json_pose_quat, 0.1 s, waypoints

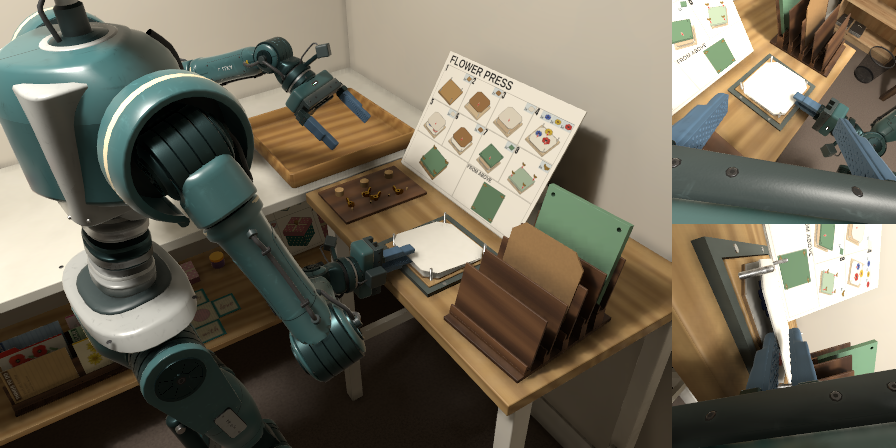R 457 -174 37, 98 -17 -11, 11 -1 99, 12. L 461 -8 258, 25 -75 -61, -95 -32 -1, 110. Base. Camera -162 -832 793, 46 66 -60, 78 -62 -9
{"right": {"position": [0.457, -0.174, 0.037], "rotation": [0.510, 0.569, 0.482, 0.428], "gripper": 0.012}, "left": {"position": [0.461, -0.008, 0.258], "rotation": [0.254, 0.728, -0.527, 0.358], "gripper": 0.110}, "base": [0.000, 0.000, 0.000]}

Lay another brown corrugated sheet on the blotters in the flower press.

{"right": {"position": [0.434, -0.171, 0.051], "rotation": [0.511, 0.569, 0.482, 0.428]}, "left": {"position": [0.460, -0.008, 0.258]}}
